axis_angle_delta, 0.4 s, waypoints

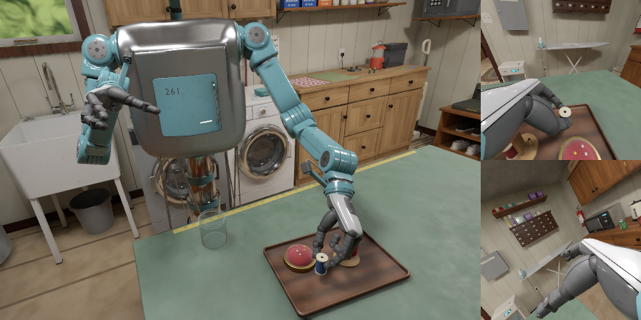R 482 -98 370, 66 71 -25, 75 -64 14, 96, tips 15 -12 123, 21 106 124, 4 106 125. L 626 245 65, 22 -60 -77, -94 -34 0, 7, tips 15 -32 124, 16 -64 125, 7 -44 67. Camera 1017 32 511, -89 12 -44, 17 98 -6

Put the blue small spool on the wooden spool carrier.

right position: 0.0 0.0 0.0; rotation: -0.40 0.40 -0.83 0.1
left position: -3.0 6.1 1.5; rotation: 0.01 -0.11 -0.99 0.7; gripper: 0.0; thumb: 0.1 -1.0 -0.3; index: 0.1 1.1 -0.3; middle: 0.0 0.0 -0.4
